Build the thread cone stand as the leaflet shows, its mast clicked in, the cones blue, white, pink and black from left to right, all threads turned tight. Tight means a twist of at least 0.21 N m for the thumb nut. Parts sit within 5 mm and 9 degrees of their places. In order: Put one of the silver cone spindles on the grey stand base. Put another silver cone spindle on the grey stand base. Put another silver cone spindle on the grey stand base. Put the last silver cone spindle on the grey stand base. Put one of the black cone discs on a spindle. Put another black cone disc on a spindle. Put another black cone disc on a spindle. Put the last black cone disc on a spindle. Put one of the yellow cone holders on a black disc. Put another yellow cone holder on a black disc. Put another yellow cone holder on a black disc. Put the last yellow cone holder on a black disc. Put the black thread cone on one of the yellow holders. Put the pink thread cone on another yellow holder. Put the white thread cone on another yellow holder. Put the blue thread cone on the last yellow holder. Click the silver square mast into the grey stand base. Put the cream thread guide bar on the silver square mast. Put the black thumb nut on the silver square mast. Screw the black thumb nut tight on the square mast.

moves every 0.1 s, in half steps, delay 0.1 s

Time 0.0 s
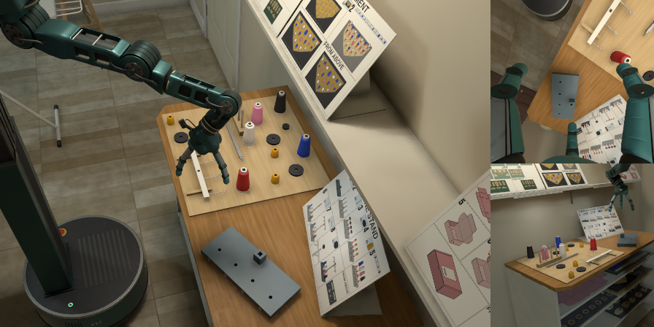C548 R482784504500600500594500534148t500416653i573542653m427542653e439706528

hold
R501500499501496499500t500506500i495497500m505497500
R504502496503492497500t500512500i490494500m510494500
R508504491504484496500t500511500i490494500m510494500
R508504491503484497500t500508500i491495500m509495500
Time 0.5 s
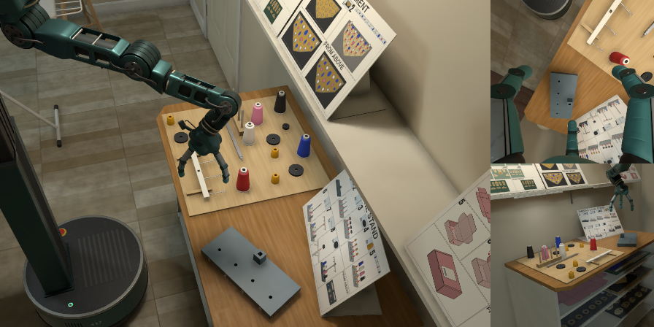C548 R483784503501600501593498537133t500425653i565537653m435537653e439705527

R506502494501490499500t500506500i491495500m509495500
Rt500505500i491495500m509495500
Rt500506500i491495500m509495500
Rt500507500i491495500m509495500
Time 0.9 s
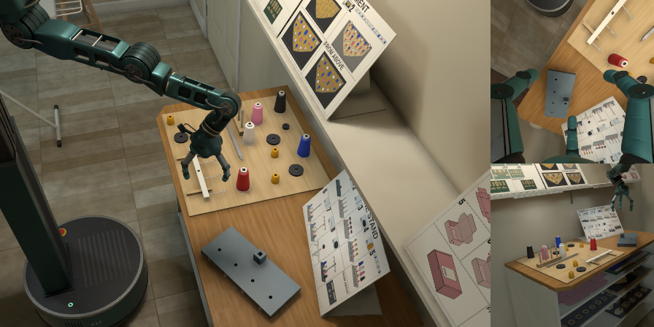C548 R484784502502600503590497543111t500434653i554531653m446531653e439707527

Rt500508500i490494500m510494500
Rt500508500i490494500m510494500
Rt500508500i490494500m510494500
Rt500508500i490494500m510494500
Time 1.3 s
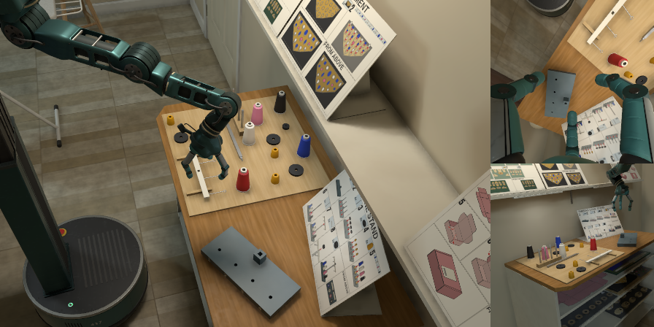C548 R484784502502600503590497543086t500443653i542524653m458524653e439707527

Rt500508500i489494500m511494500
Rt500510500i489494500m511494500
Rt500512500i489493500m511493500
Rt500512500i489493500m511493500
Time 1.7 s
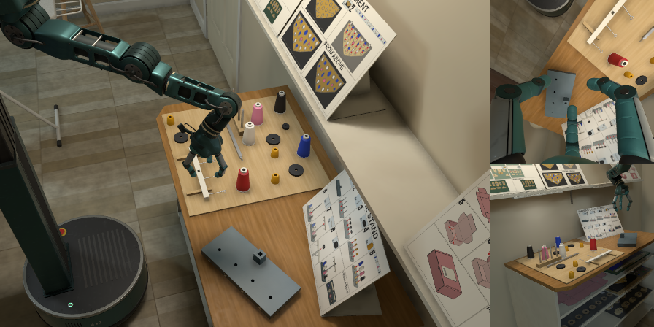C548 R484784502502600503590497543055t500457653i528516653m472516653e439706527

Rt500513499i490494499m510494499
Rt500513499i494497499m506497499
Rt500513500i497498500m503498500
Rt500501500i497498499m503498499
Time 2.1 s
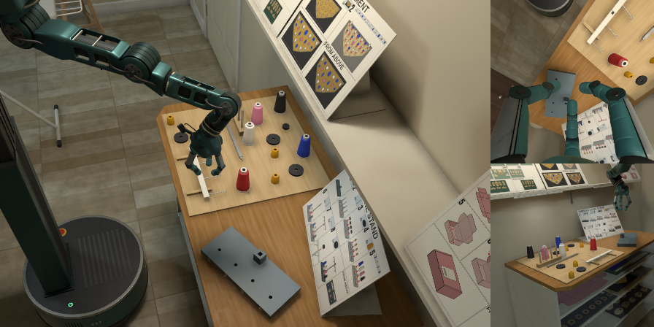C548 R484784502502600503590497543031t500472652i519511652m481511652e439706527

Rt500507497i487493494m513493494
Rt500504500i499500500m501500500
R501500499501498499500t500506498i496497498m504497498
R506500497501494499500t500497502i506503503m494503503
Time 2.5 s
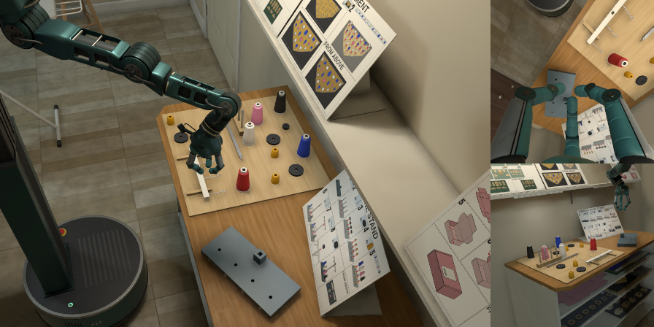C548 R484784502502600503590497543018t500479652i513507650m487507650e439706527

R508502494503490497500t500500501i505503502m495503502
R511504491504486496500
R514504486503480494500i502501501m498501501e493528496
R515506484503476494500e489540497
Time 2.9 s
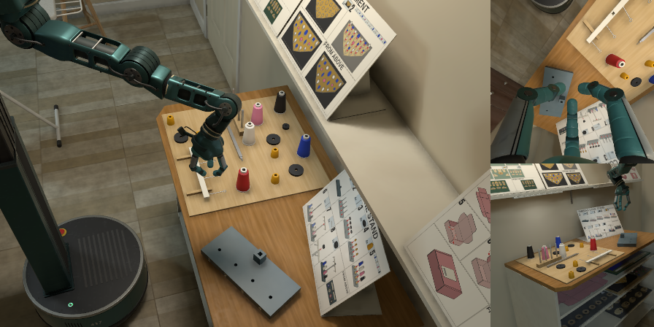C548 R486785500505600506585493552024t500479652i518510652m482510652e438711526

R513504484503472494500e487546499
R510502481503468494500
R504500479501466493500
R495500479500464494500
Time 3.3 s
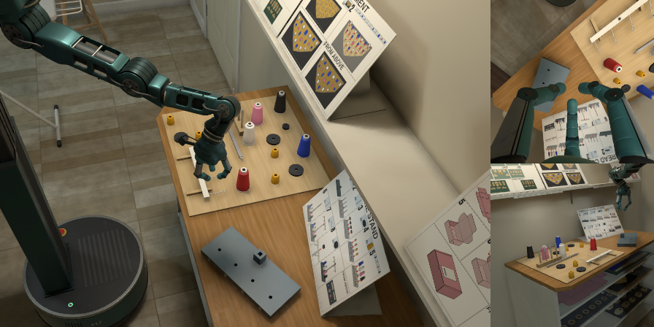C548 R489785497507599509573489567025t500479652i518510653m482510653e436718526

R487498479497464497500
R483496478496466499500
R476496479494466500500
R469494481496468501500
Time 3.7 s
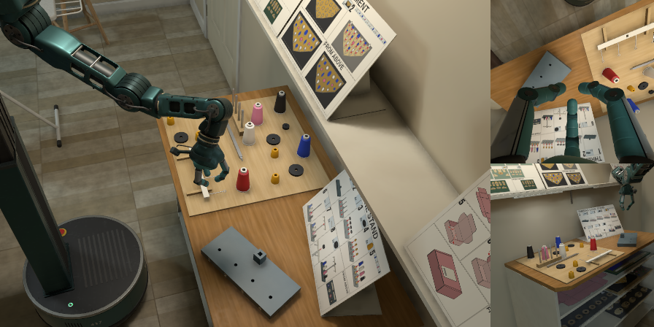C548 R485785492506599508551490585025t500479652i518510653m482510653e429734525

R464492482494472503500
R466492483492474503500
R466492486492478503500
R469492489494482503500
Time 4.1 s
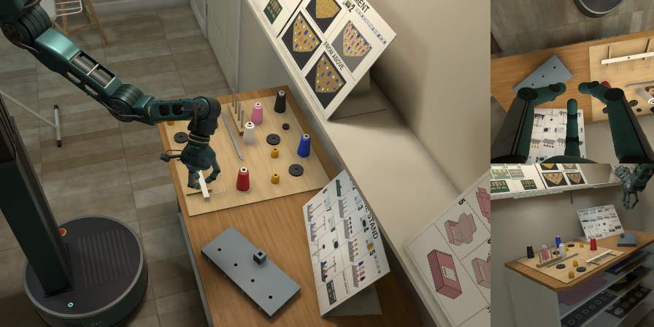C548 R479783489503600505535494593025t500479652i518510653m482510653e425742526

R473494493496486504500
R480496495497490503500
R489498497499494501500
hold
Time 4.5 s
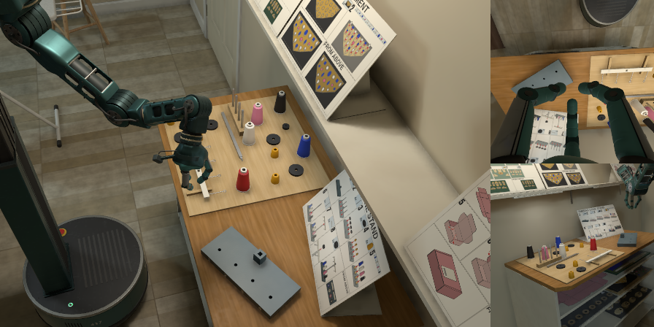C548 R473782487501600502527497596025t500479652i518510653m482510653e421747526

hold
R500500500
R500506500e500506500
R500520500e500520500
R500536500e500536500
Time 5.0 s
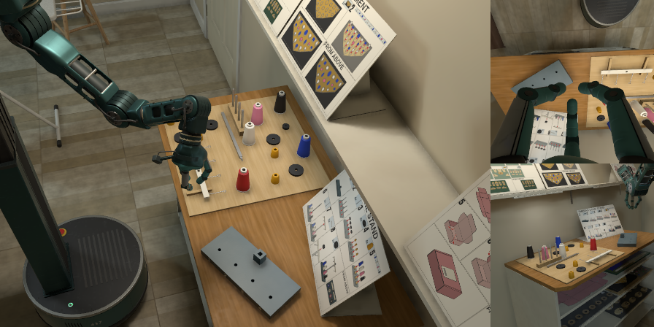C548 R473783487501600502526498596025t500479652i518510653m482510653e420748526

R500548500e499546501
R500554500e499548501
R500552500e499546501
R500546500e499544501
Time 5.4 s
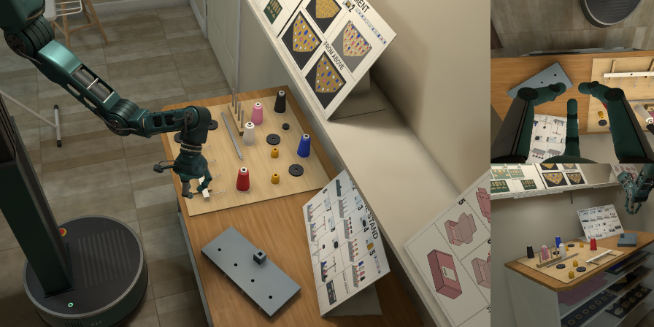C548 R473794487501600502526498596025t500479652i518510653m482510653e420759526

R500542500e500542500
R499540501e501542501
R500540500e501542501
R500542500e501544501
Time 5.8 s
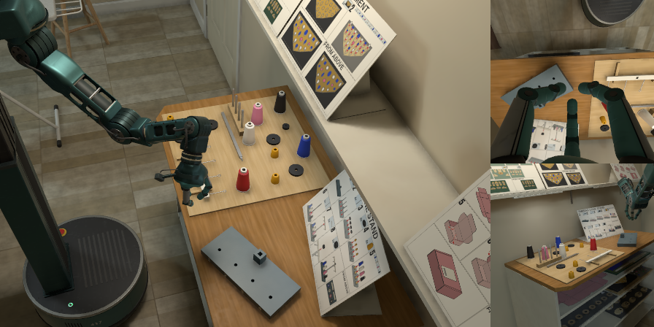C548 R473803487501600502526498596025t500479652i518510653m482510653e420768526

R500540500e501544501
R500530500e503540500
R500516500e503524500
hold
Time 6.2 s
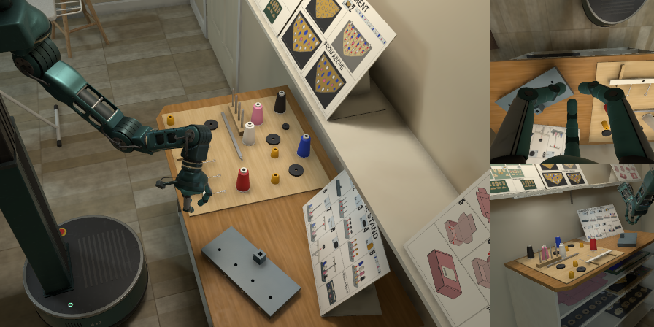C548 R473810487501600502526498596025t500479652i518510653m482510653e420776526

hold
hold
hold
hold
B500500502
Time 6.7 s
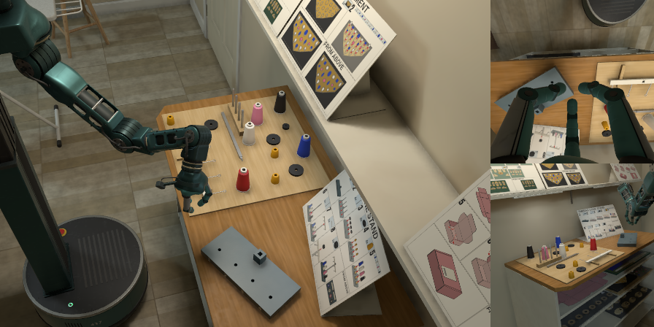C548 R473810487501600502526498596025t500479652i518510653m482510653e420776526

B500500505
B500500511
B500500517
B500500522
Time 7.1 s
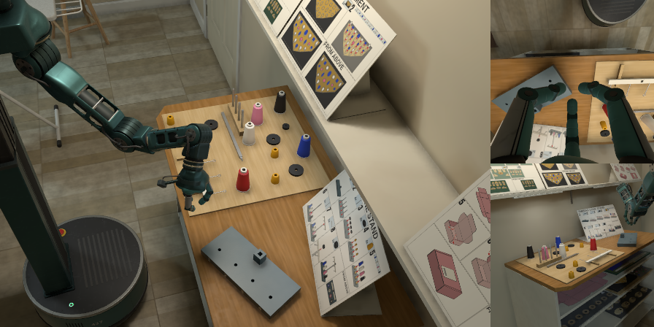C548 R474810490501600502524497597025t500479652i518510653m482510653e421776527

R500500503 B500500527
B500500531
B500500536
B500500541
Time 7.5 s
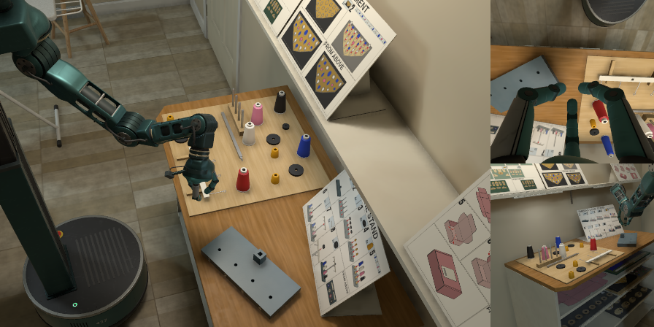C548 R478810501501600502517497599025t500479652i518510653m482510653e422776533

B500500547
R501500501 B500500550
B500500555
R500498503 B500500559
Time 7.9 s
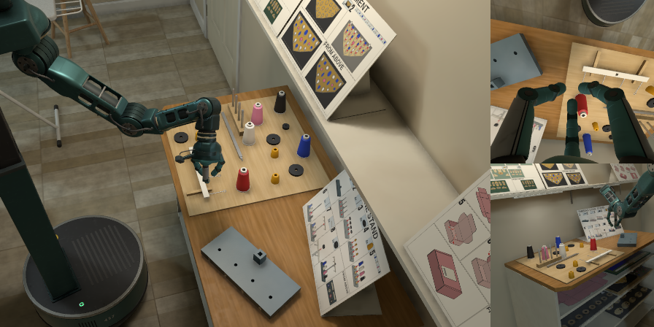C548 R483810520501600502503498600025t500479652i518510653m482510653e423776544

B500500563
B500500566
B500500570
B500500573
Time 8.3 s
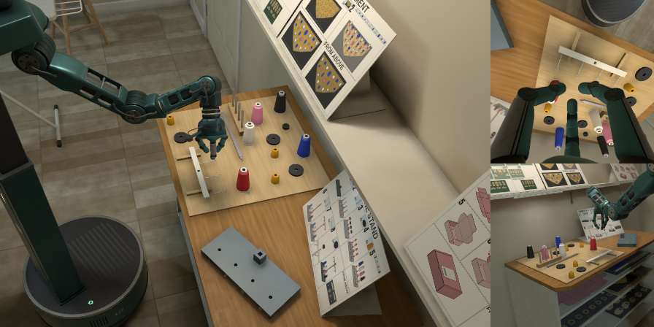C548 R485810552500600503482498598025t500479652i518510653m482510653e421776564

R500500500500498500500 B500500576
B500500579
B500500582
R499500501 B500500584
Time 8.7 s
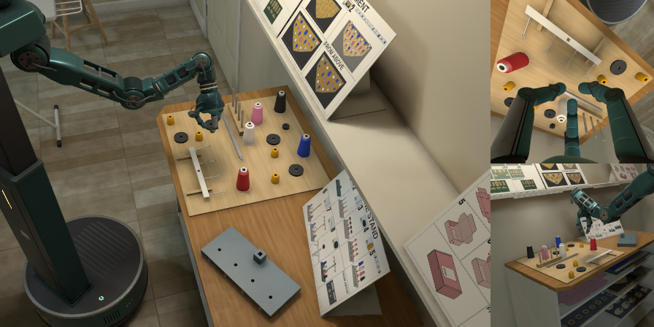C548 R480810585499600502459498591025t500479652i518510653m482510653e414776582

B500500585
B500500587
B500500589
B500500590
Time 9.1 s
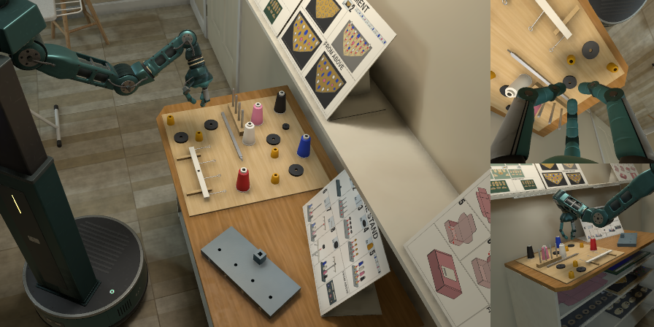C548 R468810615499600502440498580025t500479652i518510653m482510653e406776595

B500500591
B500500591
B500500591
B500500591
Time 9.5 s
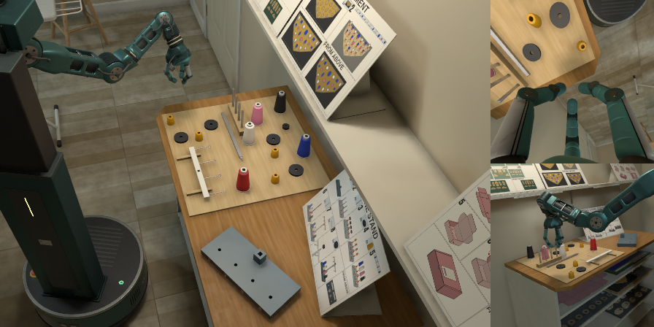C548 R446810646498600502422498562025t500479652i518510653m482510653e391776611

B500500591
B500500589
B500500589
B500500588
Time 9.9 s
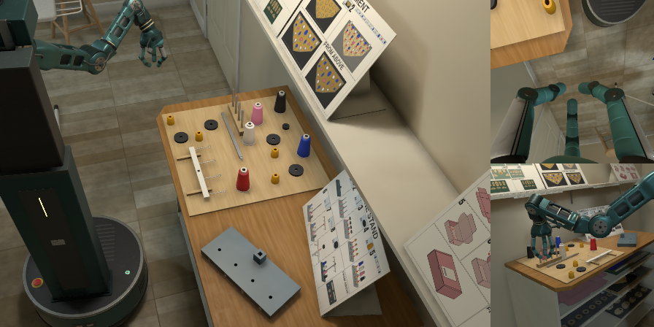C548 R416810670498600501408498540025t500479652i518510653m482510653e372776623

B500500585
B500500583
B500500581
B500500578
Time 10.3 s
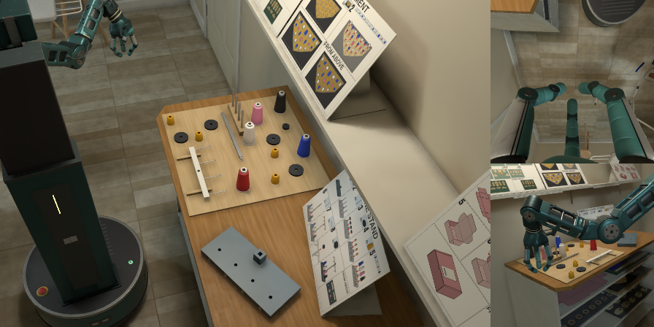C548 R383810685498600501401498516025t500479652i518510653m482510653e352776629

B500500576
B500500572
B500500569
B500500565
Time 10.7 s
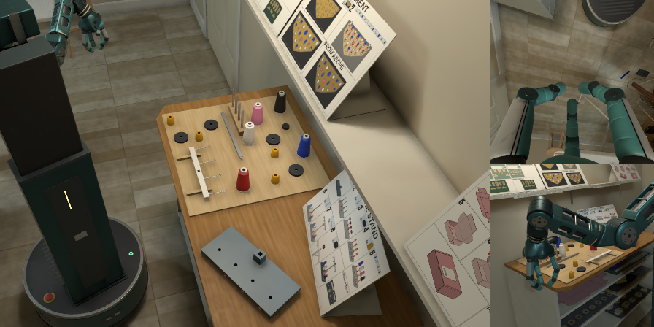C548 R352810692498600500400498495025t500479652i518510653m482510653e333776630

B500500562
R501500499 B500500557
B500500554
B500500549
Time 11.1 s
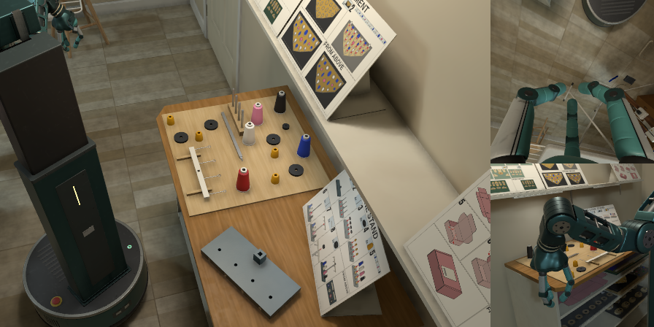C548 R326810692498600500403498477025t500479652i518510653m482510653e318776627

R501500501 B500500545
B500500539
B500500535
B500500530
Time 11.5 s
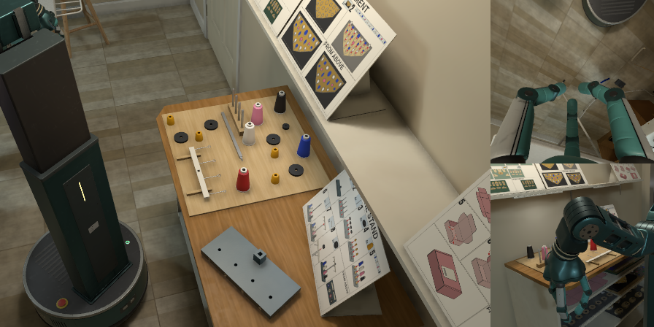C548 R307810689498600500407498464025t500479652i518510653m482510653e306776623

B500500525
R501500499 B500500519
B500500514
R503500500500502500500 B500500510
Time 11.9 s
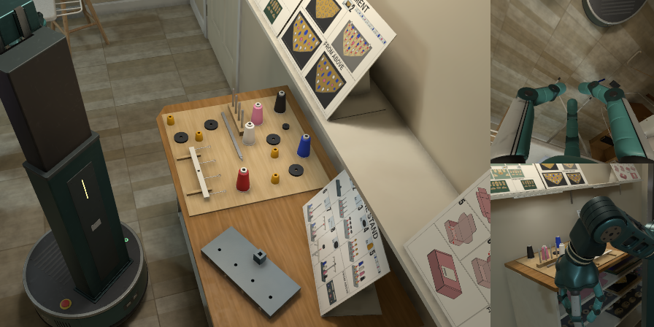C548 R299810687498600500409498459025t500479652i518510653m482510653e302776621

hold
B494500501
B483500499
B469500499
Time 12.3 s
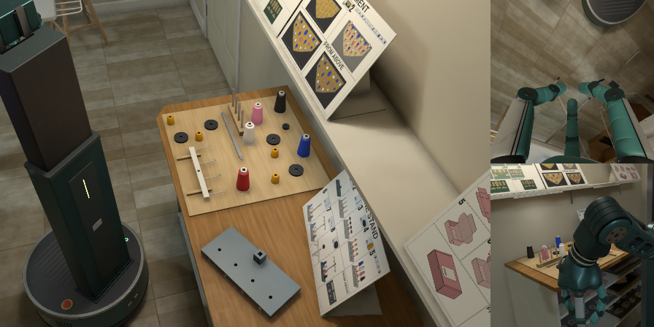C548 R298810686498600499409498458025t500479652i518510653m482510653e301776620

B457500499
B447500500
B440500500
B435500500
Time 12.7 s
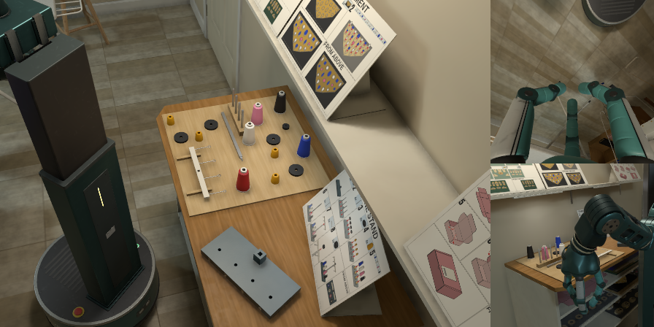C548 R315810676498600499409498458025t500479652i518510653m482510653e315776612

B434500500
B436500500
B440500500
B447500500
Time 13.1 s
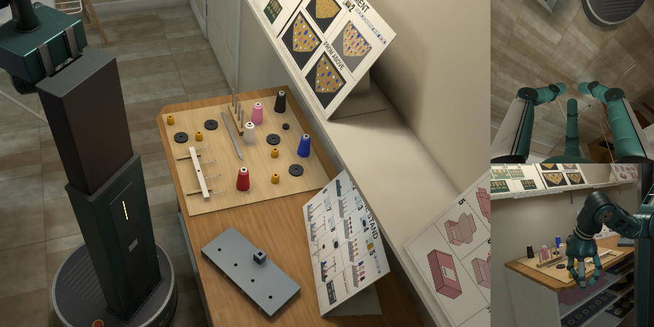C548 R338810662497600500409498458025t500479652i518510653m482510653e339776598

B457500500
B469500500
B482500500
B494500498
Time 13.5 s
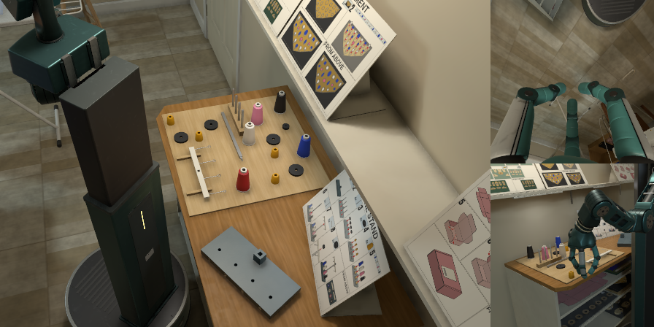C548 R353809654497600500409497458025t500479652i518510653m482510653e355776589

B500500490
B501500477
R501500501 B500500464
R508498500500500500500 B500500453
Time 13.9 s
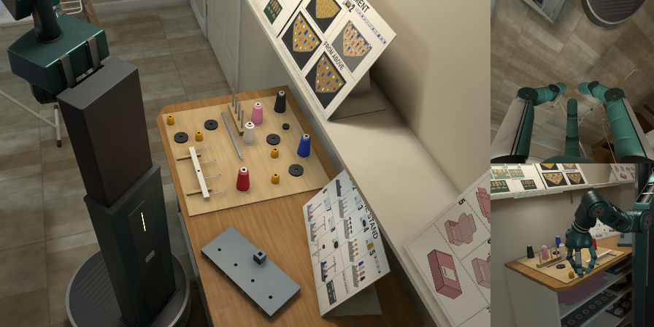C548 R358810655498600500407498462025t500479652i518510653m482510653e358776589

B500500443
B500500433
B500500427
B500500422
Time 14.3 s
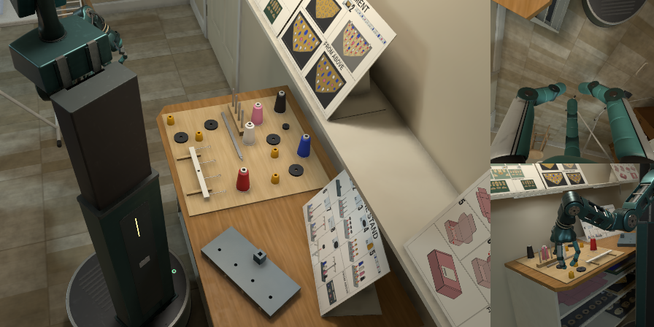C548 R384810659498600500402498479025t500479652i518510653m482510653e371776594

B500500420
B500500419
B500500421
B500500425
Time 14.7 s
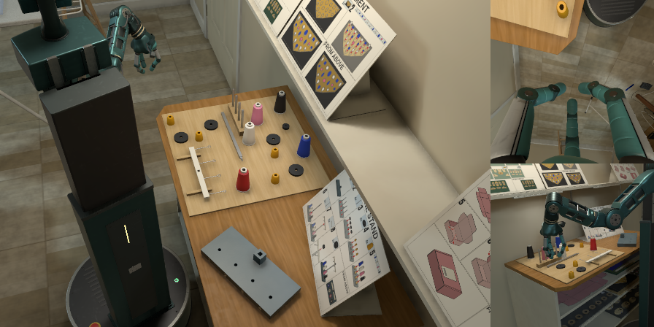C548 R418810658498600500400498502025t500479652i518510653m482510653e390776597

R500500500 B500500431
B500500438
B500500447
R497498500 B500500458
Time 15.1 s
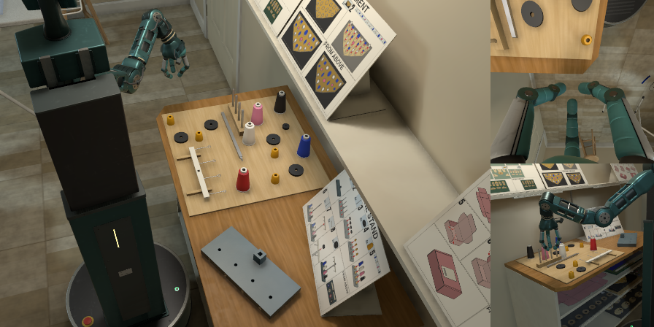C548 R445810650498600501402498521025t500479652i518510653m482510653e407776596

B500500470
B500500484
R496500501
hold
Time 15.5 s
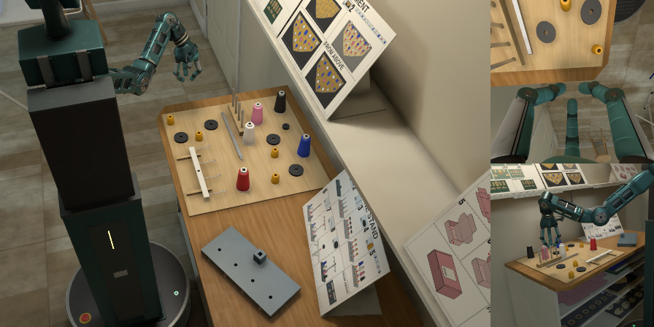C548 R455810646498600501404498528025t500479652i518510653m482510653e415776594

hold
hold
hold
R517502494499494501500
R538504487499486504500
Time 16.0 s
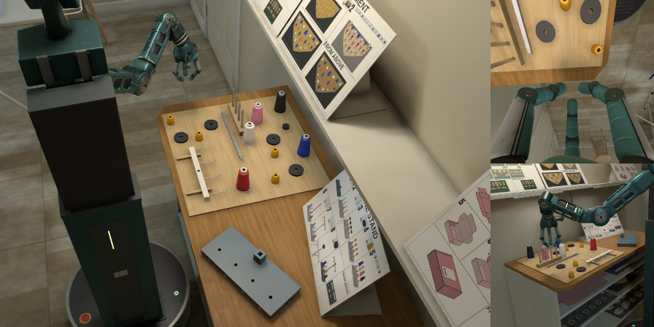C548 R455810646498600501404498528025t500479652i518510653m482510653e415776594

R566508478499476507500
R586510469499468507500
R600512461499464504500
R604510456500462503500
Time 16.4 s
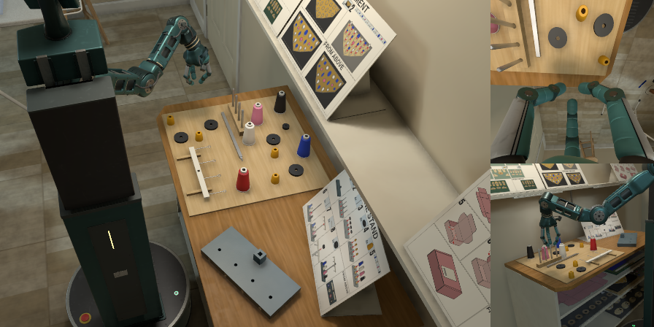C548 R469811641493600498401494509025t500479652i518510653m482510653e425775590

R604508453501464501500
R605506449504468499500
R603506446504470496500
R603506444504472493500
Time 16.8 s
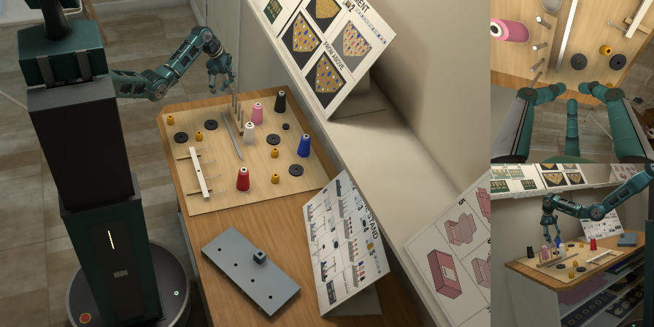C548 R491813631493600498401493484025t500479652i518510653m482510653e436773582

R597506444504474490500
R587512448504478490500
R555528467504486493500
R522538486
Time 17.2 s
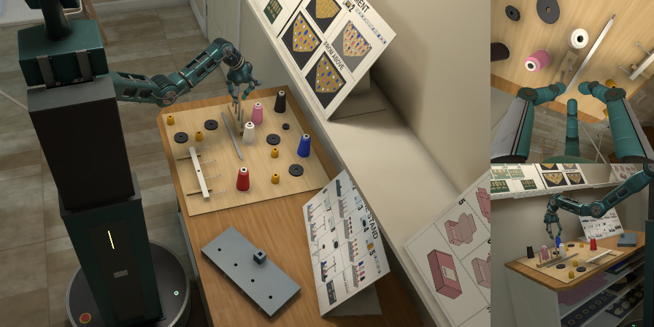C548 R509815621498600499405498468025t500479652i518510653m482510653e443772576

R501530499
hold
hold
R499500499
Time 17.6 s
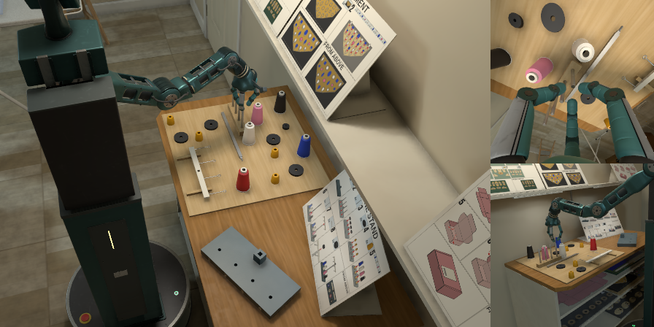C548 R512820620499600500406499466025t500479652i518510653m482510653e444773574

R499504499
R499520499
R499538499
R497548497
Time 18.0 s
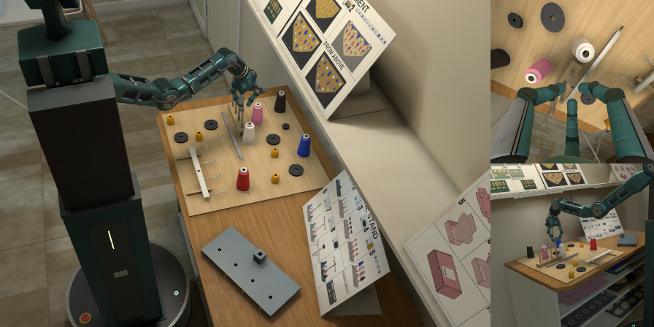C548 R512822619500600500406500466025t500479652i518510653m482510653e443773574

R499544499
R500526500
hold
hold
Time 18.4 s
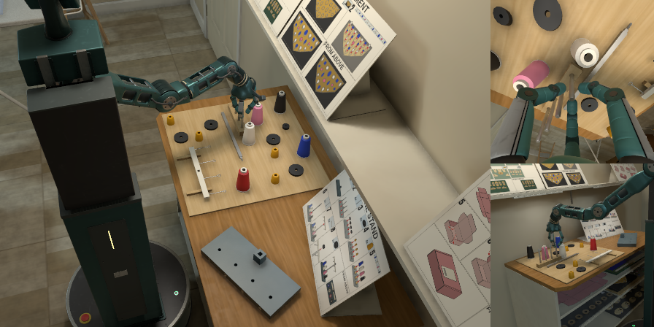C548 R512830619499600500406499466025t500479652i518510653m482510653e443775573

Rt500503500i497498500m503498500
Rt500505500i495497500m505497500
Rt500505500i495497500m505497500
Rt500505500i495497499m505497499
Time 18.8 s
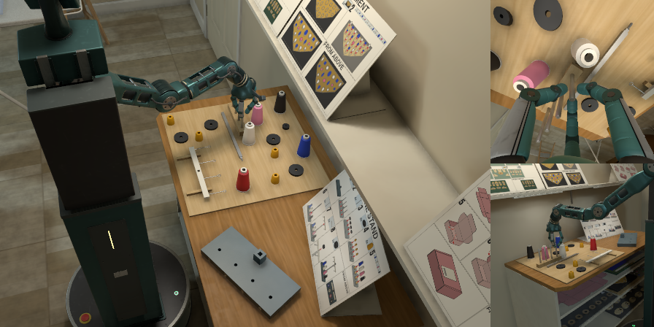C548 R512830619500600500406500466017t500483652i515508653m486508653e443775573

Rt500505500i495497499m505497499
Rt500505500i495497500m505497500
Rt500505500
Rt500505497i494496496m506496496
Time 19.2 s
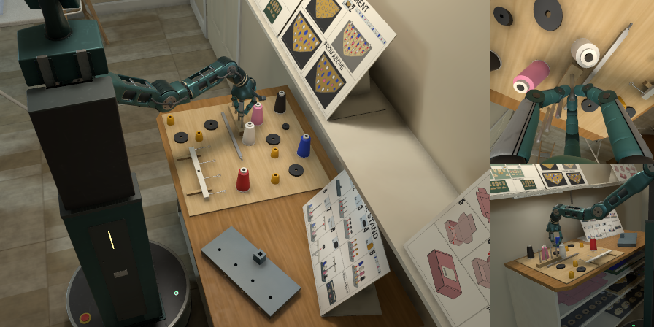C548 R512830619500600500406500466007t500488653i510506653m490506653e443775573

Rt500514492i482490487m518490487
Rt500522485i472484477m528484477
R500498500t500523485i471483476m529484476
R500486500
